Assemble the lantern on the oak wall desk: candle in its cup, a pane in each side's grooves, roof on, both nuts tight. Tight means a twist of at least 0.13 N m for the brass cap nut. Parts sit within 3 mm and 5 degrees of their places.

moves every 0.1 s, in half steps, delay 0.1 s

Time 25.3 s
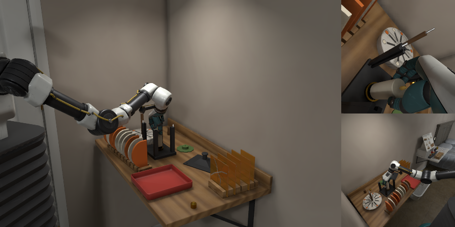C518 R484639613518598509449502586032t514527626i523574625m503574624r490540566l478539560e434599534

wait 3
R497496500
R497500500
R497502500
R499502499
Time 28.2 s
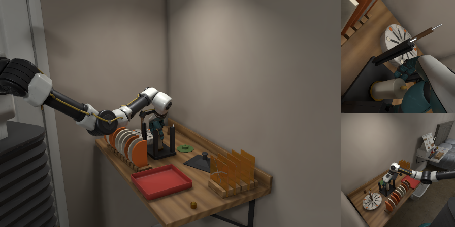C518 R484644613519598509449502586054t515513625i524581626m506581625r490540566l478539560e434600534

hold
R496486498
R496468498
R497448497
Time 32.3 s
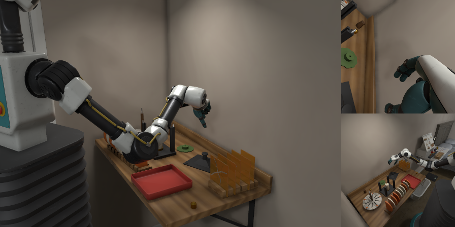C518 R536615583534589529492472596053t515513625i524580625m507580625r490540566l478539560e475607491

R509496486500504500500t500509500i500491500m500491500
R520494472499510501500t500511500i500488500m500488500
R534494457497518503500t500511500i500488500m500488500
R544494444500526503500t500511500i500488500m500489500
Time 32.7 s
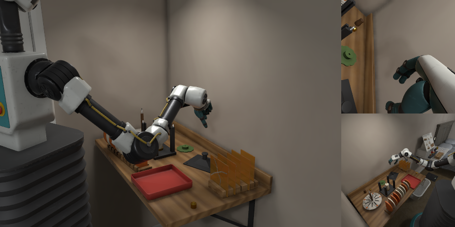C518 R540615580535590526497473596035t515521625i524571625m507571625r490540566l478539560e476605487

R554494432507538504500t500509500i500495500m500495500
R560494426514548506500t500504500i500495500m500495500
R561496425520556506500i500499500m500499500
R555498431521558508500t500506498i500495499m500496499r500500499l501500499
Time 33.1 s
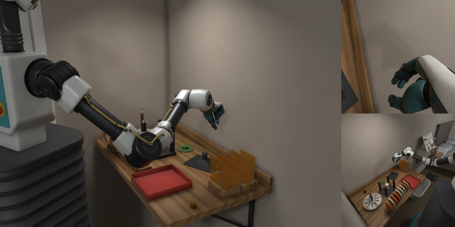C518 R552615565538590521526468591018t515530625i524563625m507563625r490540566l478539560e479602473

R552498436514560512500t500501500i500499500m500499500l501500500
R552500439502560517500t500507498i500497499m500497499l500500499
R554500443490556524500t500499500i500501500m500501500l500499500
R557504443479552531500t500499500
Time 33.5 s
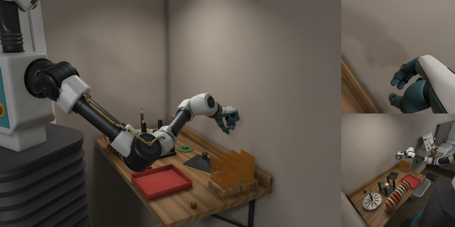C518 R564615551536593511564467569011t515534624i524560625m507560625r490540566l479539559e480601473

R558510445472546535500t500497501i500502501r500500501
R555518445472538535500
R538530458481526526500l500501500
R519542474490516515500
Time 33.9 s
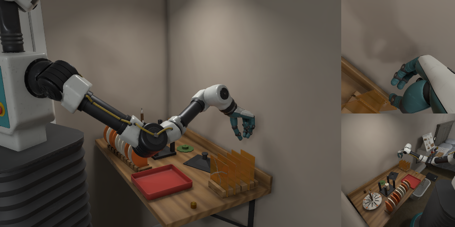C518 R574618540516598490585492551015t515532624i524562626m507562625r490540566l479538560e484597488

R505538487
R497526497
hold
R496502501
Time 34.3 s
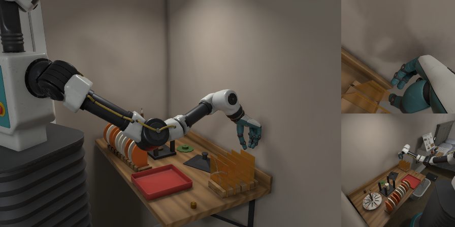C518 R577626536508599485589500545015t515532624i524562626m507562625r490540566l478539560e484596492

hold
hold
hold
R497508500
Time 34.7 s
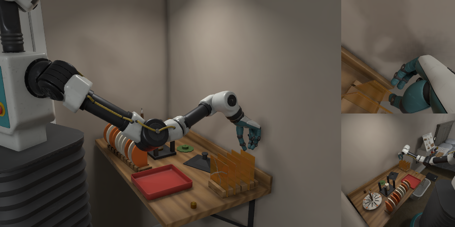C518 R577627536508598484589500545015t515532624i524562626m507562625r490540566l478539560e484596493

R497520500
R497526500
R497526500
R497522500
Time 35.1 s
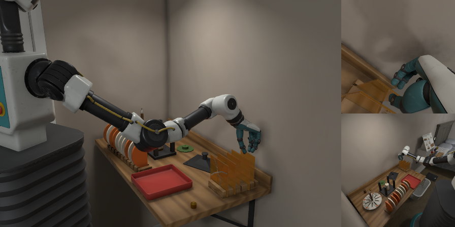C518 R577631537508598484589500545015t515532624i524562626m507562625r490540566l478539560e483597493

R497516500
R496506498
hold
hold
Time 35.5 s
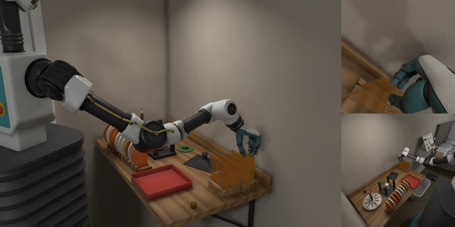C518 R577635537508598484589500545015t515532624i524562626m507562625r490540566l478539560e482598493

R499494499
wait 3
Rt500505500i498497500m498496500
Rt501511498i498493498m498493497
Rt501512498i498493498m499493497
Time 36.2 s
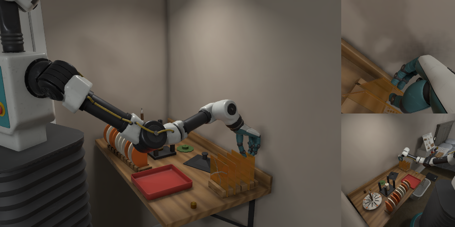C518 R577635537508598484589500545007t515536624i522559625m505558624r490540566l478539560e482598494

Rt502513497i499493498m499493497
Rt502513496i499493497m500493496
Rt502515494
Rm500493496
hold
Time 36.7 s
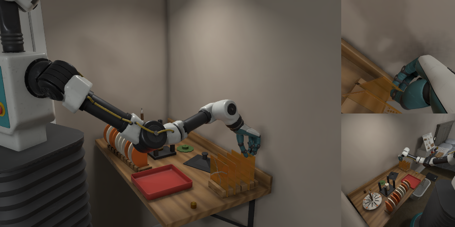C518 R577635537508598484589500545000t516542623i521556624m504556623r490540566l478539560e482598494

Rt502513495
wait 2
R497480500
R497462500
R497448500
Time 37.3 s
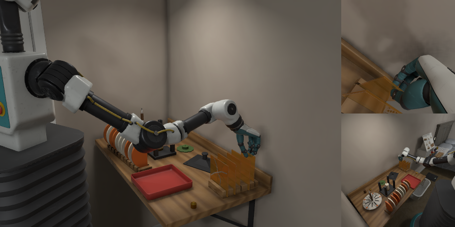C518 R577634537508598484589500545000t516542623i521556624m503556622r490540566l478539560e482598494

R496438498
R496422498
R497406500
R497394500
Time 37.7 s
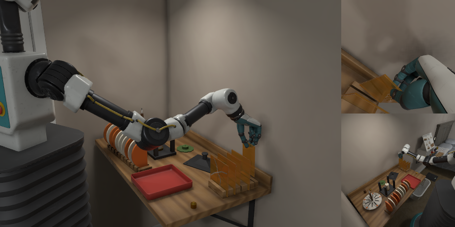C518 R577622537508598485589500545000t516542623i521557624m504554622r490540566l478539560e485595493

R497392500
R496406498
R496422498
R496444498
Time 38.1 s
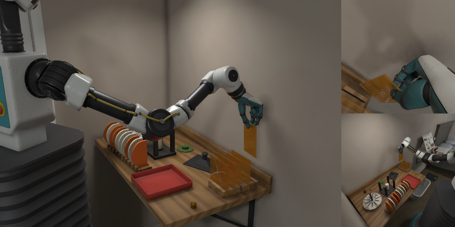C518 R577602537508598485589500545000t516542623i521557624m504554622r490540566l478539560e489587496

R496460498
R497480500
R497490500
hold
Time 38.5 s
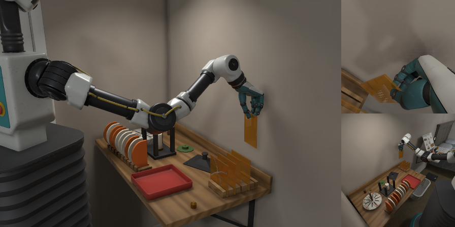C518 R577594537508598484589500545000t516542623i521557624m504554622r490540566l478539560e490584498

hold
R483494511500496500500
R467490526500492500500
R448488544500486500500
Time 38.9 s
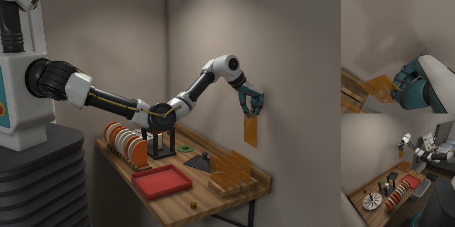C518 R576594537508598485589500546000t516542623i521557624m504554622r490540566l478539560e490584498

R434488555500482500500
R421490567501476501500
R415490573500472503500
R415488573500468503500
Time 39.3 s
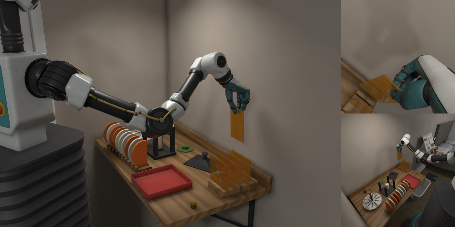C518 R562592551510599486580500559000t516542623i521557624m504554622r490540566l478539560e485590503

R418490570500464503500
R422492566501460501500
R428492560501460501500
R434492555500460503500
